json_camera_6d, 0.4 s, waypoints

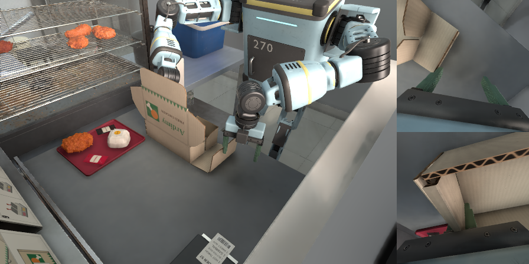R -171 -26 1018, -27 89 36, 75 43 -50, 9. L 135 69 796, -3 79 61, 94 24 -26, 90. Base. Camera 630, 3 -79 -61
{"right": {"position": [-0.171, -0.026, 1.018], "rotation": [0.599, -0.131, 0.790, 0.753, 0.428, -0.500], "gripper": 0.009}, "left": {"position": [0.135, 0.069, 0.796], "rotation": [0.352, -0.567, 0.745, 0.935, 0.239, -0.261], "gripper": 0.090}, "base": [0.000, 0.000, 0.000]}

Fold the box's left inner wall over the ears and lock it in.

{"right": {"position": [-0.172, -0.022, 1.021], "rotation": [0.592, -0.129, 0.796, 0.756, 0.431, -0.492], "gripper": 0.009}, "left": {"position": [0.071, 0.019, 0.794], "rotation": [0.664, -0.445, 0.601, 0.747, 0.424, -0.512], "gripper": 0.090}, "base": [-0.001, 0.000, 0.000]}
